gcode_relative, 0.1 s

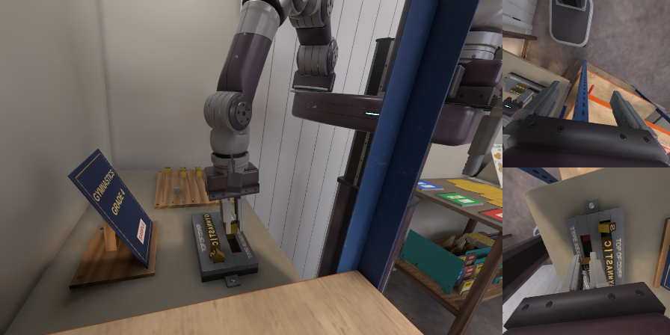R 436 -21 914, -13 3 -99, 94 -30 -13, 17. L 269 209 1111, 0 0 -100, 0 100 0, 94. Base. Camera 672 307 1166, -60 -74 -30, -79 60 11

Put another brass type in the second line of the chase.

T1 G91 G1 X0.2 Y0.7 Z-1.9 A0.0 B0.0 C0.0 S10.0
